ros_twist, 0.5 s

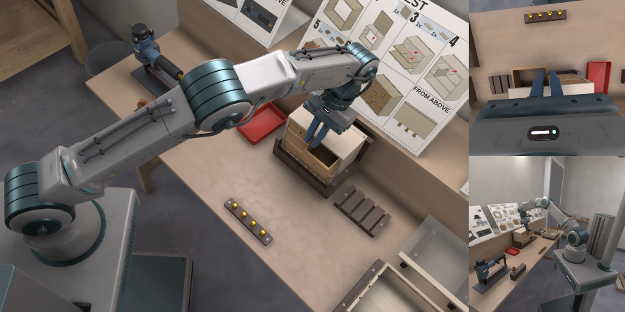R 307 -546 205, -24 23 -94, 69 72 0, 12. Base. Camera -240 -341 1030, 51 -2 -86, 4 -100 4

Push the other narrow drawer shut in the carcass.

twist: {linear: {x: -0.061, y: 0.026, z: 0.001}, angular: {x: -0.41, y: -0.43, z: -0.01}}
gripper: {position: 0.012}
cmd_vel: {linear: {x: 0.000, y: 0.000}, angular: {z: 0.000}}
